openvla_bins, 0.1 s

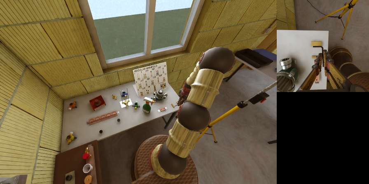R 407 112 1009, 1 63 78, 41 70 -58, 4. Base. Camera 946, 0 -61 -79

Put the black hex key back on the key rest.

127 131 137 124 123 136 0 128 128 128
